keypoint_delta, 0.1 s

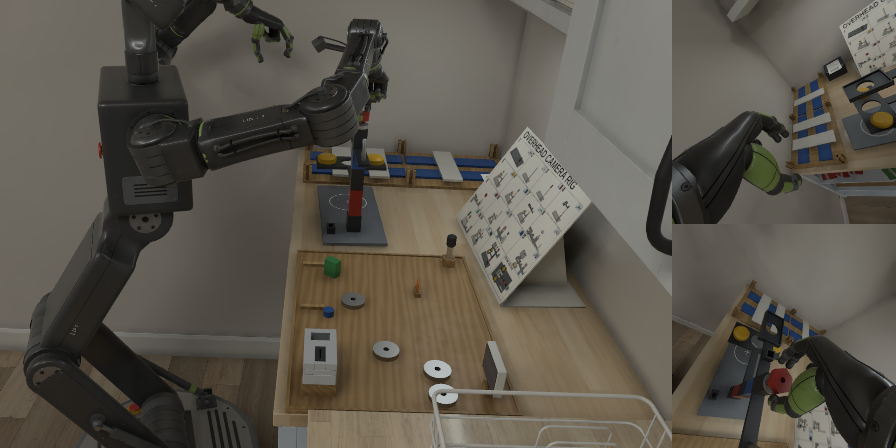R 85 472 1475, 2 100 -4, 20 3 98, 49, tips 15 15 124, 24 79 126, 7 79 125, -10 40 66, -22 39 59. L -147 420 1790, 16 99 7, -92 17 -35, 60, tips 15 -10 124, 24 -84 126, 6 -85 126, -10 -40 66, -21 -39 59. Base. Camera 1667, 3 46 89, 100 -5 0

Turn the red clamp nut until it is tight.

R502501498529501506470501496t500502500i500497500m500498500r500500500l500500500 L501500499504499502496500498t500500500i500500500m500499500r500500500l500500499 B500500500
